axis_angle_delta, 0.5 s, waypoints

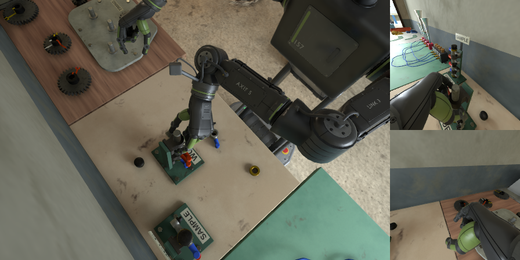R 490 -356 184, 32 40 -86, 78 -63 0, 27, tips 15 18 124, 15 76 125, 6 43 74, -10 41 66, -21 39 60. L 564 -45 183, 57 -17 -80, -30 -96 -1, 29, tips 14 -17 124, 15 -77 125, 6 -43 68, -10 -42 59, -22 -40 54. Camera 688 134 796, -27 -26 -93, -78 62 6

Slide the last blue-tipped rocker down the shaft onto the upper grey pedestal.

right position: -0.1 0.2 -0.1; gripper: 2.7; thumb: 0.0 0.0 0.0; middle: 0.0 0.0 -0.1; ring: 0.0 0.0 0.0; little: 0.0 0.0 0.0
left position: -3.9 2.0 1.5; rotation: 0.28 0.74 -0.61 7.6; gripper: 2.8; thumb: 0.0 -0.1 0.0; middle: 0.0 -0.1 0.5; ring: 0.0 0.1 0.6; little: 0.1 0.1 0.5
